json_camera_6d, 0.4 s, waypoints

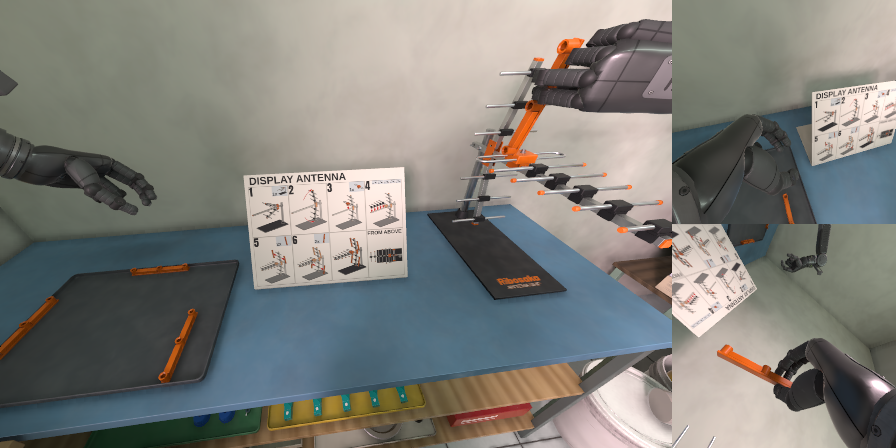R 293 -189 323, -8 -57 82, -100 4 -6, 8, tips 15 36 124, 24 59 125, 6 59 125, -10 42 56, -22 41 52. L -360 -40 437, 62 66 43, 12 46 -88, 34, tips 15 -22 124, 24 -71 125, 7 -71 126, -10 -41 66, -22 -39 60. Base. Head 9 29. Camera 516, -2 -81 -58
{"right": {"position": [0.293, -0.189, 0.323], "rotation": [0.000, 0.820, 0.572, -0.997, 0.043, -0.062], "gripper": 0.008, "thumb": [0.015, 0.036, 0.124], "index": [0.024, 0.059, 0.125], "middle": [0.006, 0.059, 0.125], "ring": [-0.010, 0.042, 0.056], "little": [-0.022, 0.041, 0.052]}, "left": {"position": [-0.360, -0.040, 0.437], "rotation": [0.777, -0.593, -0.211, 0.116, 0.465, -0.878], "gripper": 0.034, "thumb": [0.015, -0.022, 0.124], "index": [0.024, -0.071, 0.125], "middle": [0.007, -0.071, 0.126], "ring": [-0.010, -0.041, 0.066], "little": [-0.022, -0.039, 0.060]}, "base": [0.000, 0.000, 0.000], "head": [0.151, 0.500]}

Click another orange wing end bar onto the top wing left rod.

{"right": {"position": [0.301, -0.190, 0.322], "rotation": [0.012, 0.815, 0.579, -0.997, 0.055, -0.057], "gripper": 0.000, "thumb": [0.017, 0.051, 0.119], "index": [0.023, 0.052, 0.122], "middle": [0.006, 0.053, 0.121], "ring": [-0.011, 0.042, 0.056], "little": [-0.021, 0.041, 0.052]}, "left": {"position": [-0.433, -0.008, 0.496], "rotation": [0.886, -0.448, -0.122, 0.113, 0.463, -0.879], "gripper": 0.034, "thumb": [0.015, -0.022, 0.124], "index": [0.024, -0.071, 0.125], "middle": [0.007, -0.071, 0.126], "ring": [-0.010, -0.041, 0.065], "little": [-0.021, -0.039, 0.059]}, "base": [0.000, 0.000, 0.000], "head": [0.149, 0.498]}
